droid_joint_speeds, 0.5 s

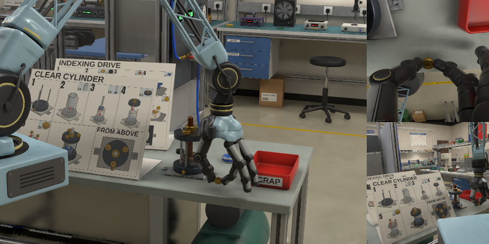R joints -3 39 -21 112 24 34 40, 652 -148 38, -1 0 -100, 28 -96 0, 17, tips 0 -20 175, 30 94 177, 0 19 177, -30 94 176. Torso joints 476. Camera -582 -1121 602, 72 65 -26, 67 -74 2

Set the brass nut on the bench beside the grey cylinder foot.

[0.01, 0.04, 0.02, 0.00, 0.02, -0.03, 0.01, 0.98, 0.000, -0.021, 0.009, 0.000, 0.000, 0.000, 0.000, 0.036, 0.014, 0.000, 0.000, 0.000, 0.000]
